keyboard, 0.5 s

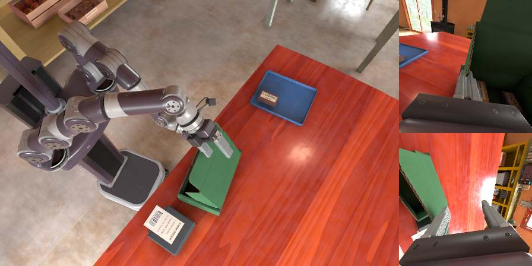R 34 766 295, 55 74 -39, 70 -66 -27, 74. L 28 978 432, 91 22 -35, -36 -1 -93, 2. Base. Camera 1122, -3 90 43, 100 3 0

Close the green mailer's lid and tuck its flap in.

R> a30 f28 w38 q1 L> x2
